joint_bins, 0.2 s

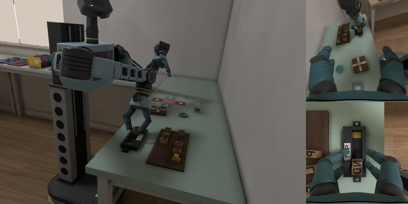R joints 106 46 -111 117 -96 101 65, 418 -250 45, 2 -46 -89, -100 -6 1, 34, tips 19 -25 131, 19 25 131, -19 26 132, -19 -26 132. L joints 35 36 -9 128 -86 91 -126, 396 82 208, 12 -82 -56, -97 3 -26, 112, tips 19 66 131, 19 -66 131, -19 -66 131, -19 66 131. Torso joints 577. Camera 680 -917 428, -27 90 -35, 95 31 8

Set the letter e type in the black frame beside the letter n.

131 126 132 123 134 132 124 79 128 128 128 128 128 128 128 128 128 128 128 128 128 128 128 128 128 128 128 255 128 128 128 128 128 128 128 128 128 128 128 128 128
